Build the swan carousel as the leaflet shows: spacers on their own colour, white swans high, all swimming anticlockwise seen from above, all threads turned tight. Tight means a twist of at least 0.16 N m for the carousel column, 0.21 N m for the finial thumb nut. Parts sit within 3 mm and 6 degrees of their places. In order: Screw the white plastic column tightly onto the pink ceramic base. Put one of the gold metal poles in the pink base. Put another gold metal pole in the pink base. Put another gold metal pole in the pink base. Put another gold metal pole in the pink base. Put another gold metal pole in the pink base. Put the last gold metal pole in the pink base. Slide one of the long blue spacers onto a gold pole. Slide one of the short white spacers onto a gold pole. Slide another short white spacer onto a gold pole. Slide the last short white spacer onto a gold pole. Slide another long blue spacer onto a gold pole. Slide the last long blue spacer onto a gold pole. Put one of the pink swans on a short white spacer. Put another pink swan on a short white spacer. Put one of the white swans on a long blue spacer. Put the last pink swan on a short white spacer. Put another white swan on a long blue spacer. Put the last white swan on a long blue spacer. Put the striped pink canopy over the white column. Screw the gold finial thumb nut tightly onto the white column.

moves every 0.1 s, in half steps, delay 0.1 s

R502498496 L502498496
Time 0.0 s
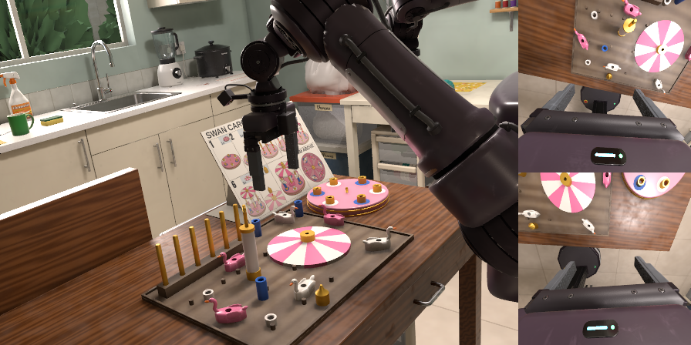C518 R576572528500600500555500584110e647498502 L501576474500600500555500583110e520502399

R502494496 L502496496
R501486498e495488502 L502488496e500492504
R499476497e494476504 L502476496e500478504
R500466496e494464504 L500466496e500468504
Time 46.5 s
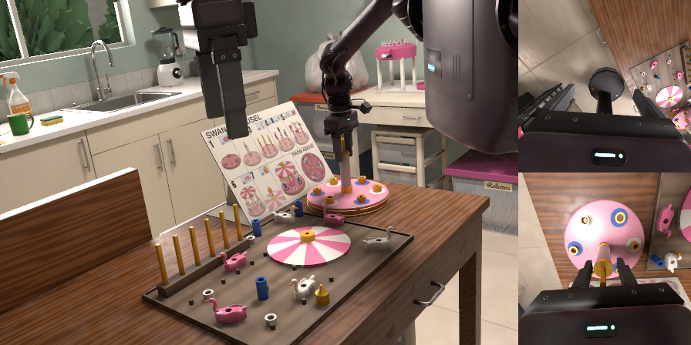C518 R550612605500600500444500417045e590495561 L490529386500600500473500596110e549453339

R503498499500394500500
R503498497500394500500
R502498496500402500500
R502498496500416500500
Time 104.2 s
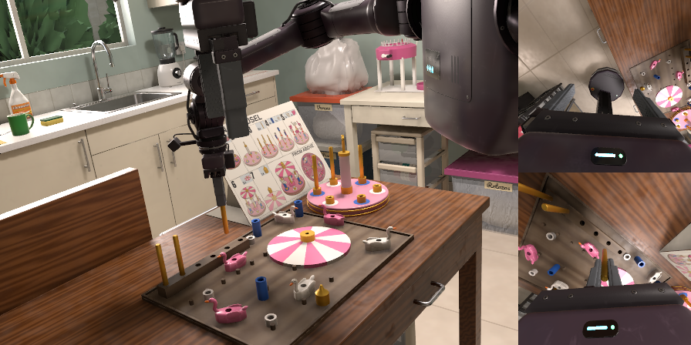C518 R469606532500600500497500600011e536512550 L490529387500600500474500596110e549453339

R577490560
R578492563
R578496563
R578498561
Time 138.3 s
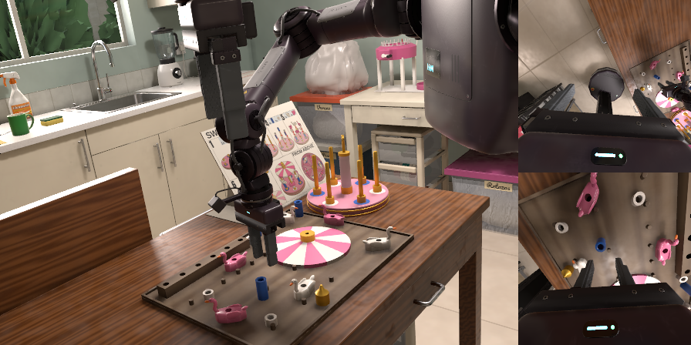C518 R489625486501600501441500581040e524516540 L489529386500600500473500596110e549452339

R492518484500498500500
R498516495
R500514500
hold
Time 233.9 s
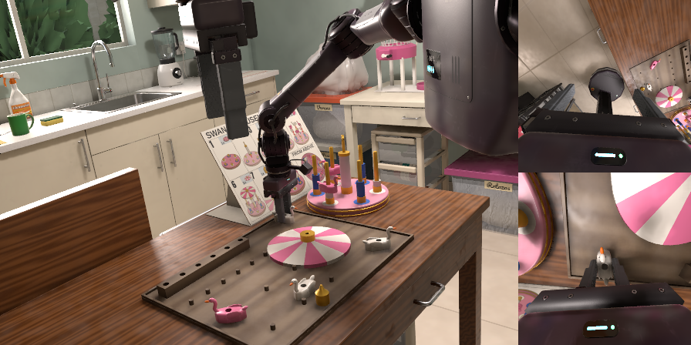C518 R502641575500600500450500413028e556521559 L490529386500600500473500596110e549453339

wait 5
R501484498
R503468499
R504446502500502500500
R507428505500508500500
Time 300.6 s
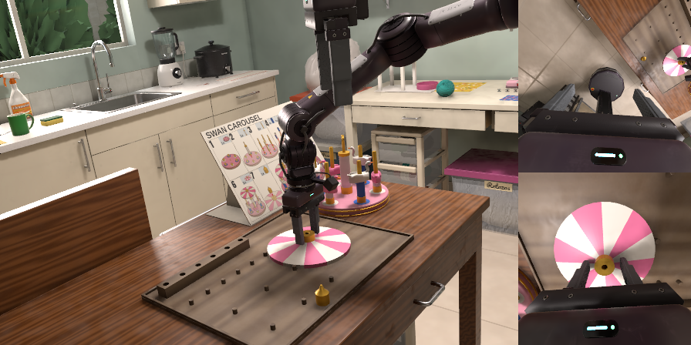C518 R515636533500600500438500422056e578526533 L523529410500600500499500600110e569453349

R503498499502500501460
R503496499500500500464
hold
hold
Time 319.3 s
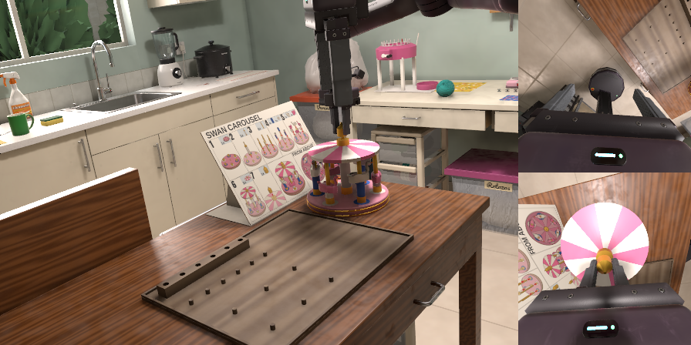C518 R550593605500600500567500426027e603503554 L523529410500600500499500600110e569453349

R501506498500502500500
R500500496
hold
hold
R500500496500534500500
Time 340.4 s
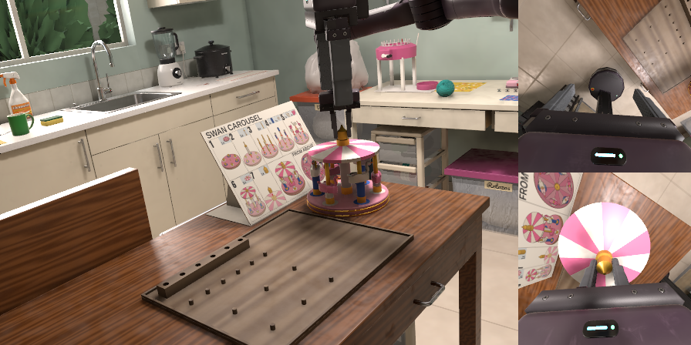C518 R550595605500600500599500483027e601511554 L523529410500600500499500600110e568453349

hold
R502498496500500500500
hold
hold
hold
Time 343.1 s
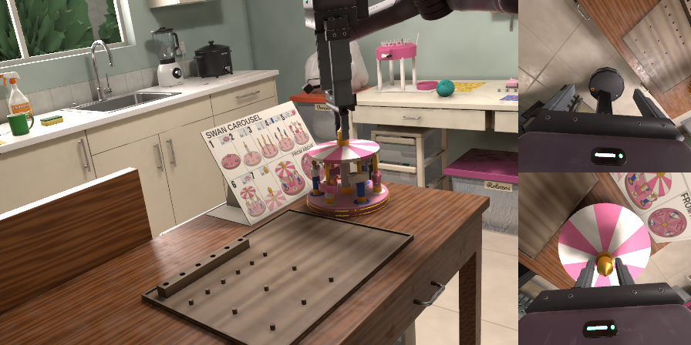C518 R550596605500600501471499596039e603505554 L523529410500600500499500600110e568453349

R503496497500394500500
R503498497500394500500e491502496
R502498496500392500500e490508498
R504496495500392500500
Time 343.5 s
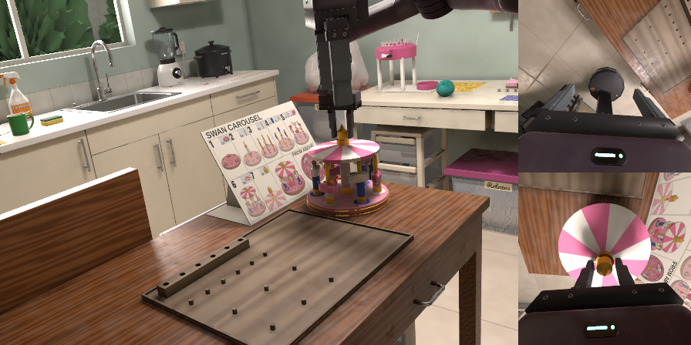C518 R550596605500600500410500543039e603504554 L523529410500600500499500600110e568453349

R504496495502394501500e497504497
R502496496502394501500 Le496498505
R505500498501394498500
R503498497501392498500
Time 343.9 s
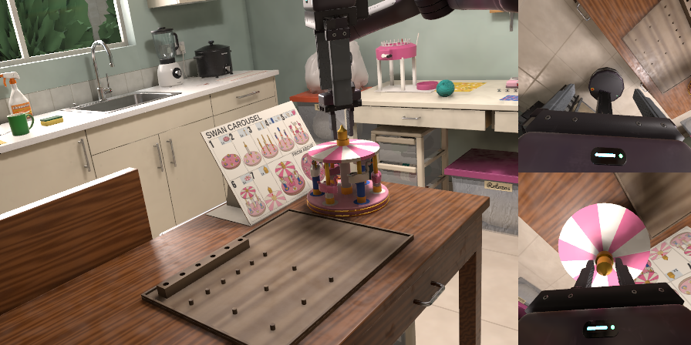C518 R551596605500600500407500463039e603505555 L523529410500600500499500600110e568452349

R502494496500392500500e490502493
R504498495500394500500
R504498495500394500500e492506499
R503496497500394500500
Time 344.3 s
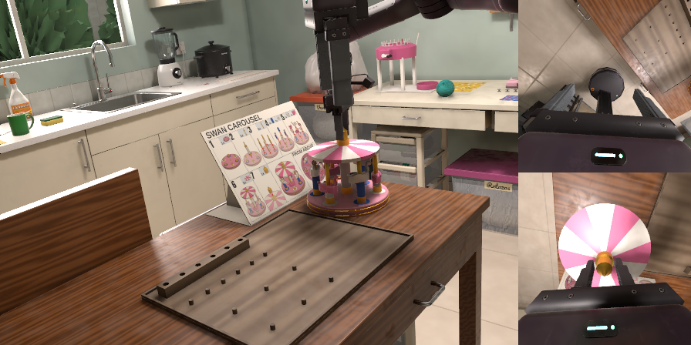C518 R550596605500600500465500406039e603504554 L523529410500600500499500600110e569453349

R503498497500402500500e488510497
R502498496500416500500
R504498495500450500500
hold
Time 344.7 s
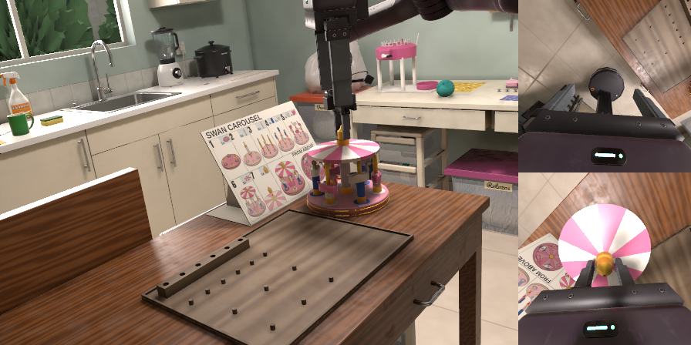C518 R550596605499600500534500406039e603505554 L523529410500600500499500600110e568453349

R503496497500498500500
R503498497
hold
R503498497500500500480
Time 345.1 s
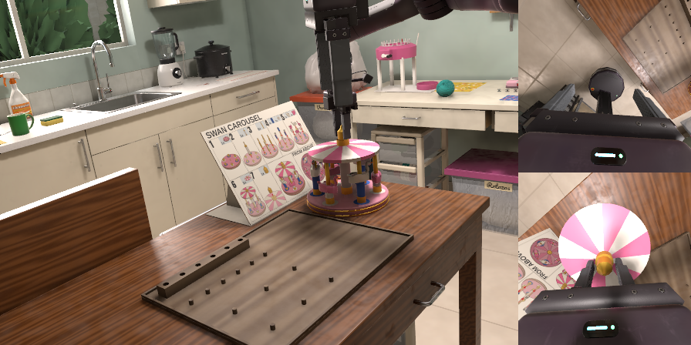C518 R550596605500600500535500406039e602505554 L523529410500600500499500600110e568453349

hold
hold
R502496494
hold
hold
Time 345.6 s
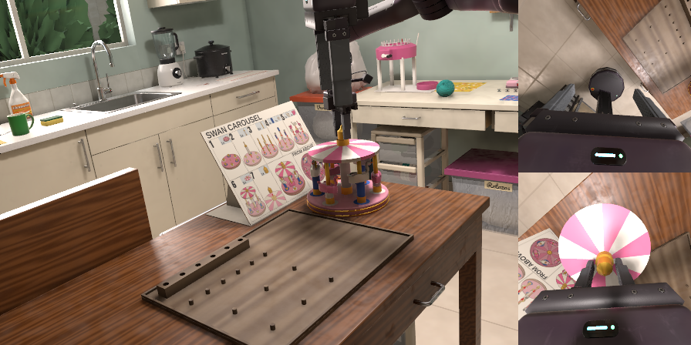C518 R550596605500600500535500406039e602505554 L523529410500600500499500600110e568453349

hold
hold
hold
hold
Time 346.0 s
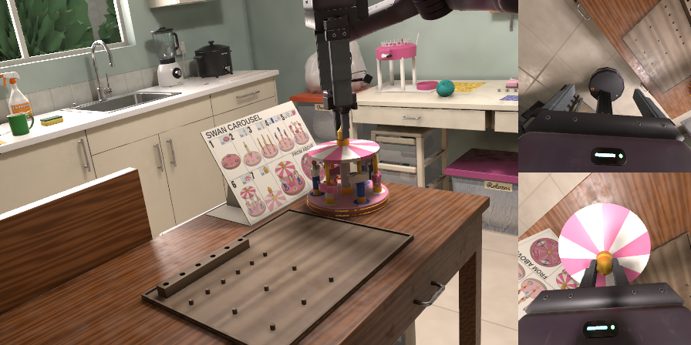C518 R550596605500600500535500406027e602505554 L523529410500600500499500600110e568453349

R504498495502500501491
hold
hold
hold
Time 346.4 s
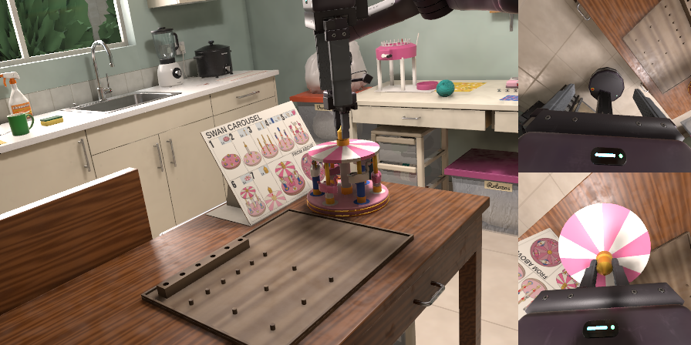C518 R550596605499600500535500406027e603505554 L523529410500600500499500600110e568453349

R504498495500538500500
R504498495500576500500
R504498495500594500500
R504498495500604500500
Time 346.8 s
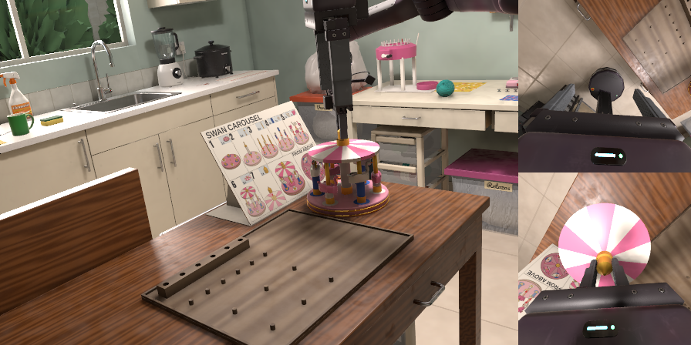C518 R550596605499600500498500400027e603506555 L523529410500600500499500600110e568453349

R504498495500608500500
R504498495500606500500
R504498495500606500500
R504498495500608500500
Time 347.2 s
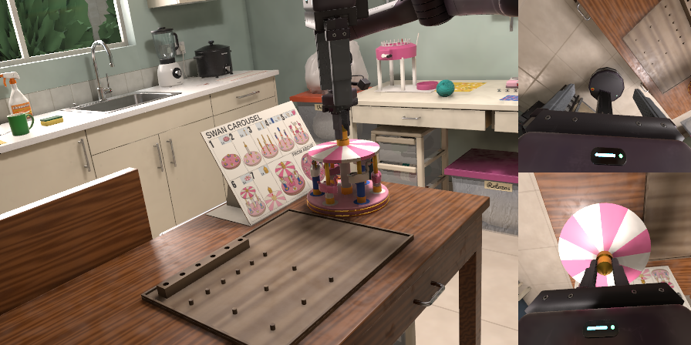C518 R550596605499600500425500433027e603509555 L523529410500600500499500600110e568453349

R504498495500608500500e490504493
R504498495500608500500
R504498495500608500500e490502493
R504498495500606500500
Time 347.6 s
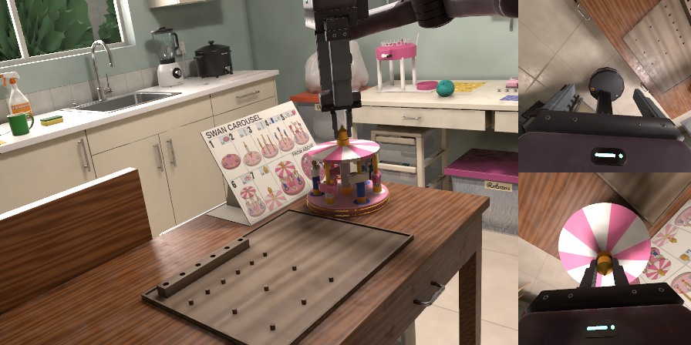C518 R550596605500600500401500511027e603510554 L523529410500600500499500600110e568453349

R504498495500606500500e490502493
R504498495500608500500
R504498495500608500500e488502493
R504498495500608500500
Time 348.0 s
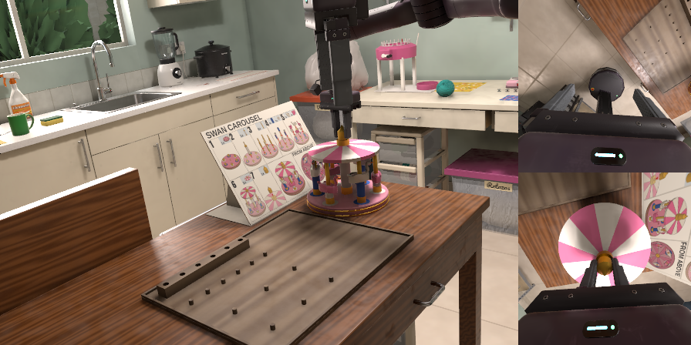C518 R550596605500600500441500581027e602510554 L523529410500600500499500600110e569453349

R504498495500606500500e487500495
R504498495502606501500
R504498495500608500500e487504495
R504498495500608500500
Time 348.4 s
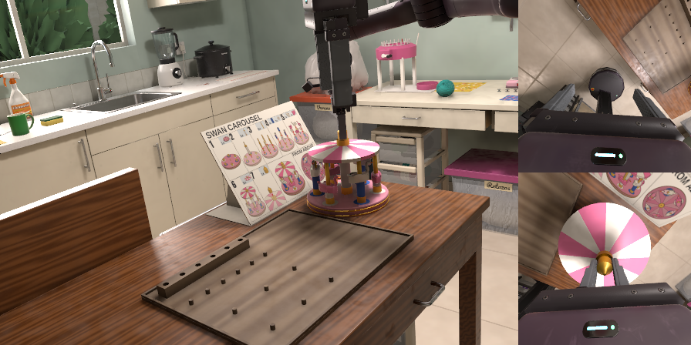C518 R550596605500600500519500598027e602510554 L523529410500600500499500600110e569453349

R504498495500606500500e486502496
R504500495500608500500
R504500495500608500500e489502495
R504500495500606500500
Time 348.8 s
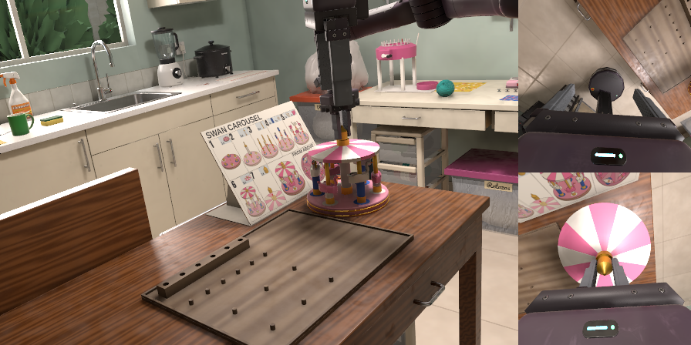C518 R550596605500600500586500551027e601510554 L523529410500600500499500600110e568453349

R504500495500598500500
R504500495500584500500
R504500495500548500500
R504500495500516500500
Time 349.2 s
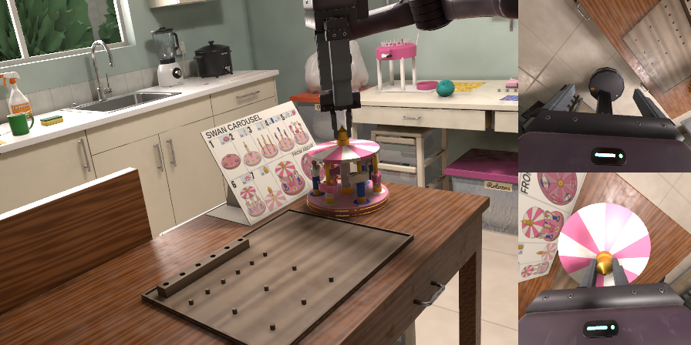C518 R550596605500600500599500486027e601511554 L523529410500600500499500600110e568453349

hold
hold
R504500495500498500512
hold
hold
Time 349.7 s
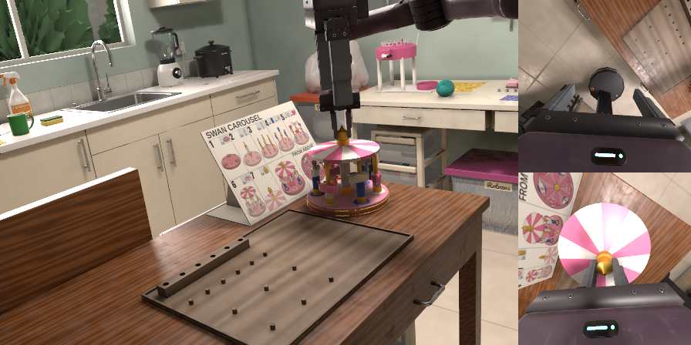C518 R550596605500600500599500483027e601511554 L523529410500600500499500600110e568453349

hold
R502496494
hold
hold
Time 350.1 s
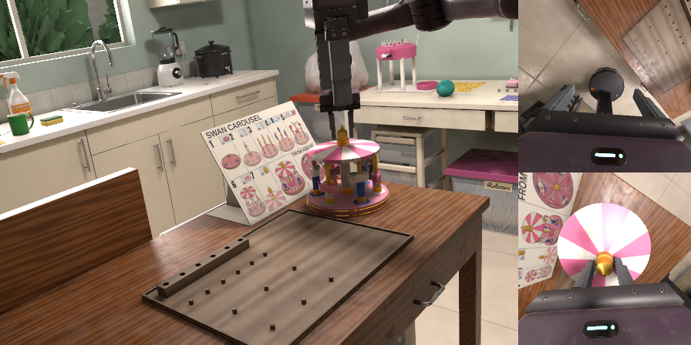C518 R550596605500600500599500483039e601512554 L523529410500600500499500600110e568453349

hold
hold
R504498495500470500500
R504498495500436500500
R502496494502414501500e497488501
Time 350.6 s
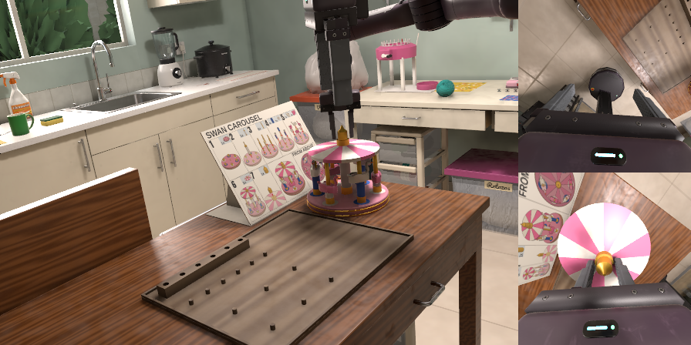C518 R551596605500600499600500493039e601511554 L523529410500600500499500600110e568453349

R504496495502400501500
R504496495500394500500
R503498497501392498500
R502498496500392500500e492490494
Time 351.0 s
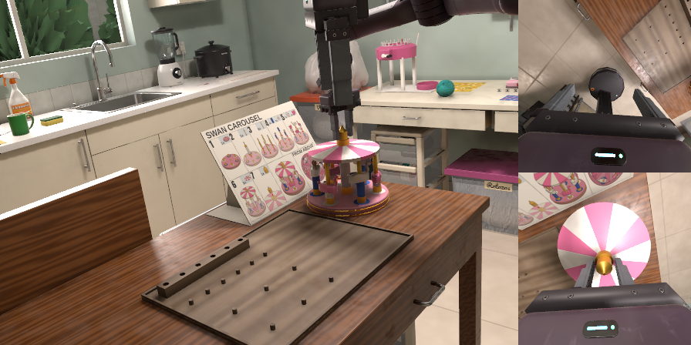C518 R551596605500600500578500562039e602509554 L523529410500600500499500600110e568452348

R502498496500394500500
R503496497500394500500
R504496495500394500500
R502496494502394501500
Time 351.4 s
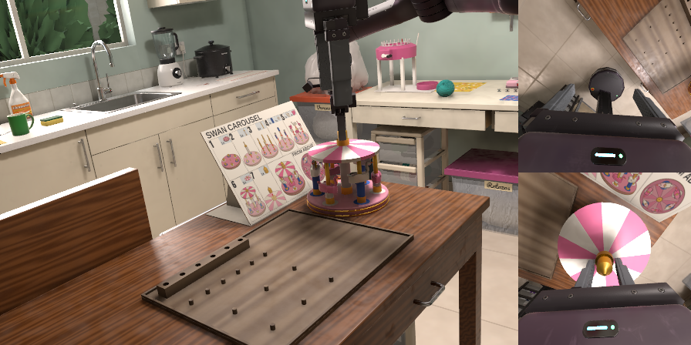C518 R550596605500600500507500600039e602506554 L523529410500600500499500600110e568453349

R503496497501392498500e490500498
R503498497501392498500
R502498496500394500500e492506499
R502496496500394500500
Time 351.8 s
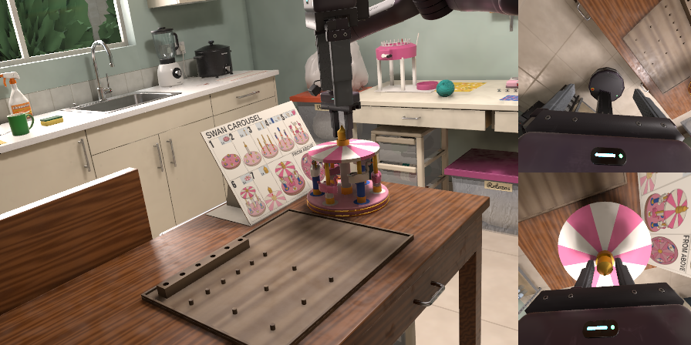C518 R551596605500600501431500572039e603504554 L523529410500600500499500600110e569454349

R506498496500394500500e494506498
R502496494500392500500
R503498497500392500500e490506498
R502498496500394500500
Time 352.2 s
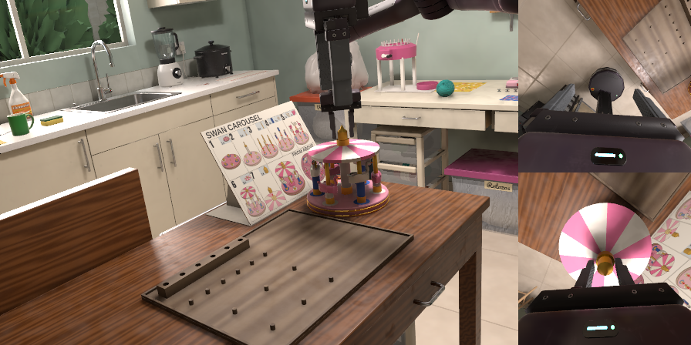C518 R551596605500600500400500498039e603504554 L523529410500600500499500600110e568453349

R503498497500394500500e490508498
R502496496500392500500
R503498497500396500500e490504498
R502496496502408501500e494508498
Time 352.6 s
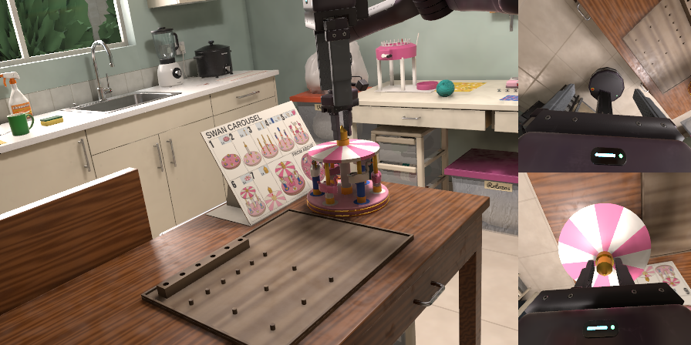C518 R551596605500600500434500425039e603505554 L523529410500600500499500600110e569453349

R504496495500426500500
R504498495500458500500
R502498496500486500500
hold
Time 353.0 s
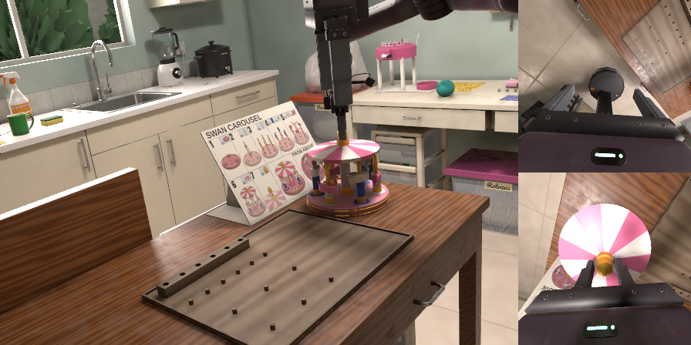C518 R550596605500600500483500402039e603505554 L523529410500600500499500600110e568453349

hold
R504498495502502501480
hold
R503496497500500500500
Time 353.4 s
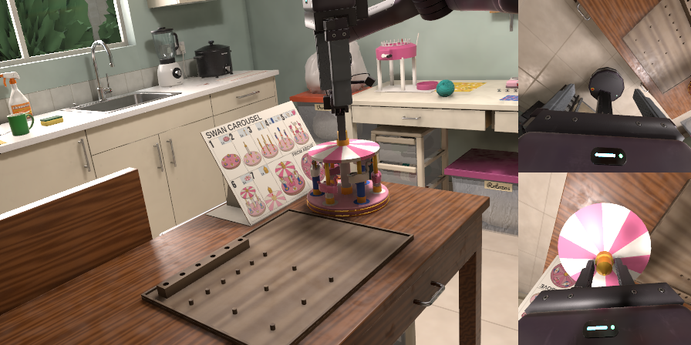C518 R550596605500600500483500401039e603505555 L523529410500600500499500600110e568453349

hold
hold
hold
hold
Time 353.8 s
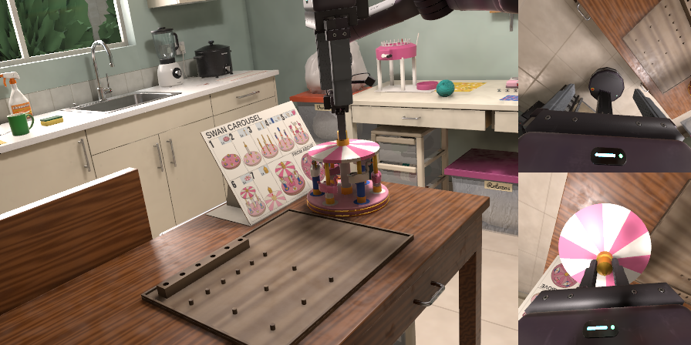C518 R550596605500600500483500401027e603505554 L523529410500600500499500600110e568453349

R504498495500500500492
hold
hold
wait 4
R502498494500532500500
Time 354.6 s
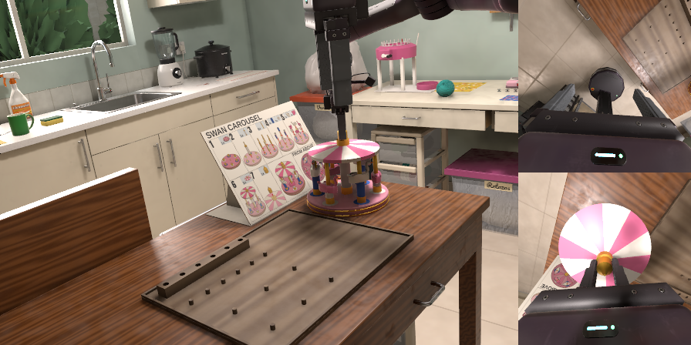C518 R550596605500600500483500401027e603505555 L523529410500600500499500600110e568453349

R502498494500564500500
R502498496499586502500
R503498497499600502500
R504498495500606500500
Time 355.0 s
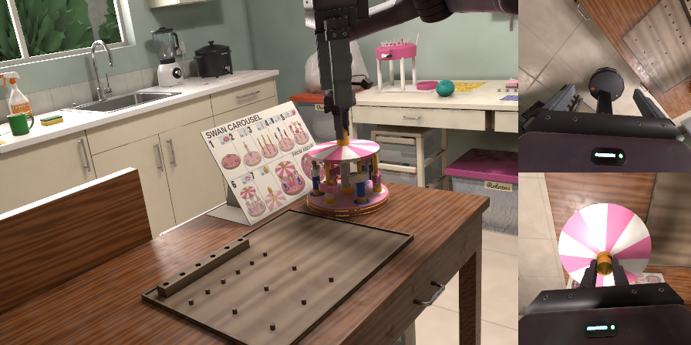C518 R550596605500600500429500430027e603507555 L523529410500600500499500600110e568453349

R504498495500608500500
R504498495501608503500
R504498495502606501500
R504500495499606502500e486506496
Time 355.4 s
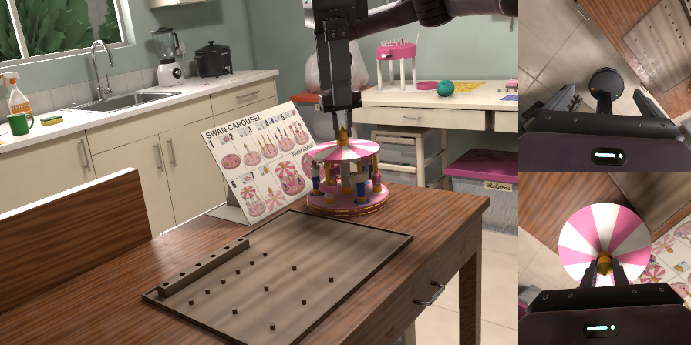C518 R550596605500600501400500495027e603509555 L523529410500600500499500600110e568453349

R504500495499608502500
R504500495500608500500e488502493
R504500495500606500500
R504498495502606501500e492504499
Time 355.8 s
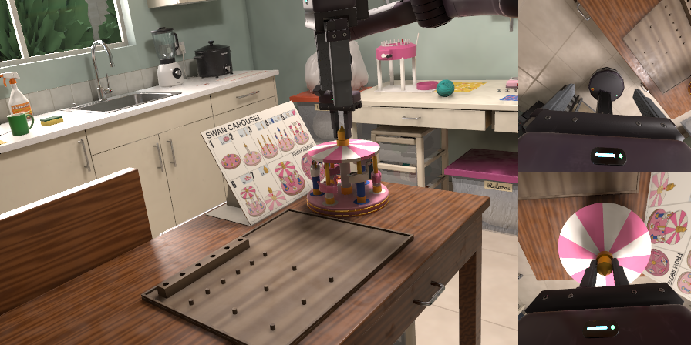C518 R550596605500600501429500570027e602510554 L523529410500600500499500600110e568453349

R504500495502608501500
R504500495502608501500e491500496
R504500495502606501500
R504500495500606500500e489500495
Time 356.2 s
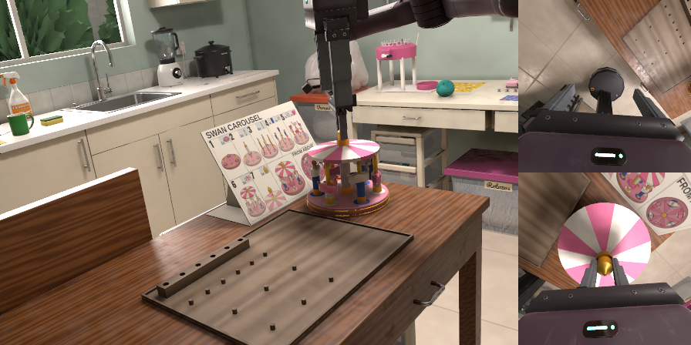C518 R550596605500600500504500600027e602510554 L523529410500600500499500600110e568453349

R504500495500608500500 Le495500507
R504498495502608501500
R504500495502606501500
R504500495500606500500e489506495
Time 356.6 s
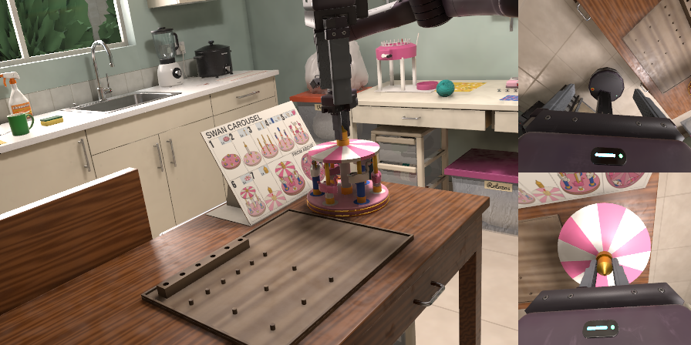C518 R550596605500600500577500564027e602509554 L523529410500600500499500600110e568453349

R504500495500606500500 Le498500506
R504498495500594500500
R503498497500576500500
R504500495500546500500
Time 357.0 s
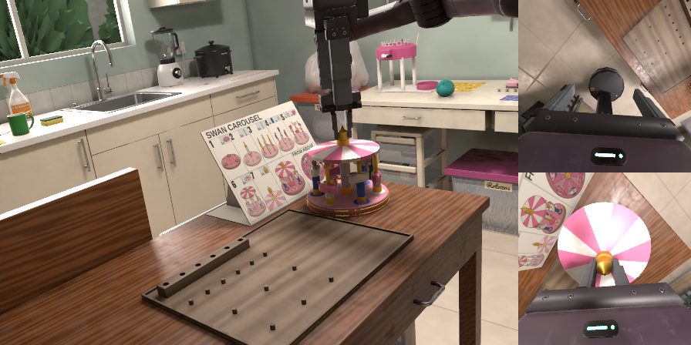C518 R550596605500600499600500497028e601510554 L523529410500600500499500600110e569453349

R504498495
hold
hold
R504498495503500499512
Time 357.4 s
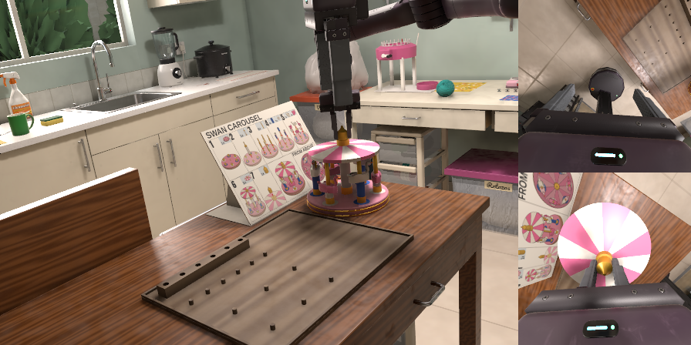C518 R550596605500600499599500484027e601510554 L523529410500600500499500600110e568453349

hold
R504498495500500500500
hold
hold
